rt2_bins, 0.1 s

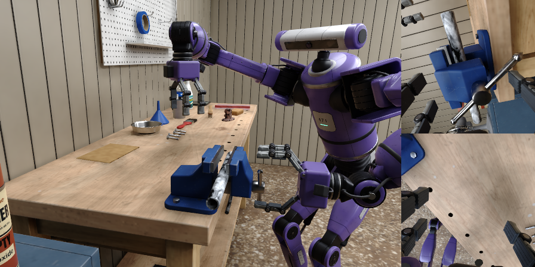R 658 -119 1060, 0 0 -100, 0 -100 0, 128. L 634 222 943, 71 -71 0, 1 1 -100, 128. Camera 1099 724 1229, -50 -83 -25, -86 52 1

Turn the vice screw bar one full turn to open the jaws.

0 128 128 128 128 128 128 0 127 127 131 113 142 127 0
